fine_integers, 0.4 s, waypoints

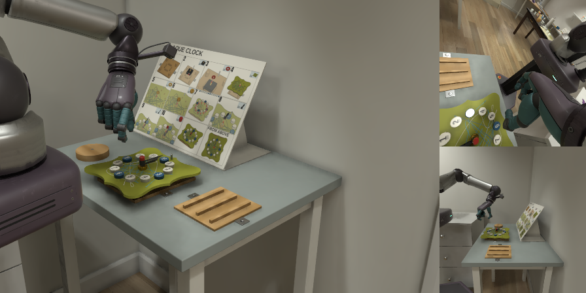R 381 67 153, 0 0 -100, -82 -58 0, 34, tips 16 13 109, 15 80 110, 6 44 74, -10 40 66, -21 39 60. Base. Camera -263 -646 507, 75 55 -37, 59 -81 2
38073,6726,15258,27901,-14422,78,3373,1554,1314,10938,1537,7995,11035,597,4378,7403,-986,3997,6587,-2113,3943,5976,0,0,0

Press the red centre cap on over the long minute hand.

done
